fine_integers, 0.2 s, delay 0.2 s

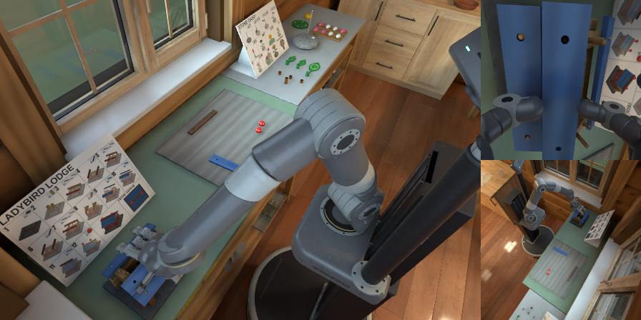R 476 413 154, 49 -1 -87, 87 -1 49, 34, tips 0 -30 158, 30 95 176, 0 28 160, -30 96 176. Base. Camera 104 614 1025, 31 -58 -75, -85 -52 4
47554,41296,15371,19393,19192,5078,3439,0,-2976,15815,3034,9497,17593,0,2794,16031,-3034,9594,17601,0,0,0

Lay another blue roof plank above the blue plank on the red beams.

47595,41175,15031,19143,19122,5353,1963,0,-2294,15506,3034,9483,17597,0,1785,15618,-3034,9560,17616,4,2,0
